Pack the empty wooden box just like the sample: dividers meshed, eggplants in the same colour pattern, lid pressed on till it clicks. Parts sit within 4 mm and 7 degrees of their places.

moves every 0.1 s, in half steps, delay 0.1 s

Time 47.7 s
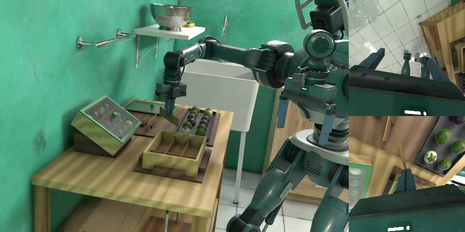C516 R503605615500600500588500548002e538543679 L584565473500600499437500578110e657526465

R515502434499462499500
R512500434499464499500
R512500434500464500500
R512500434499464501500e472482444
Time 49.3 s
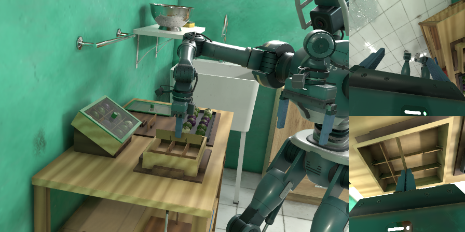C516 R513606566500600500519500598002e520537639 L584565473499600499437500578110e657526465

hold
R500500500
R500506500
R497510500
R497512500e500498497
R500512500
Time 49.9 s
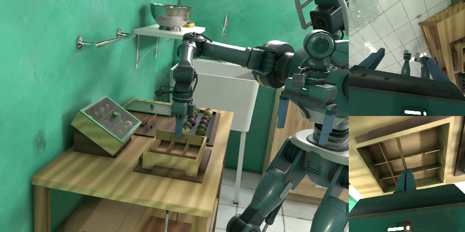C516 R512607566500600500519500598002e520537639 L584565473499600500437500578110e657526465

R500510500
R500512500
R500512500
R500512500
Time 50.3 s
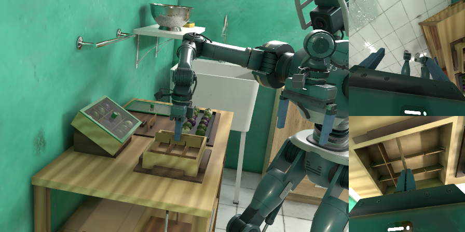C516 R512610566500600500519500598002e520538638 L584565473499600500437500578110e657526465

R500512500
R500512500
R500512500
R500512500
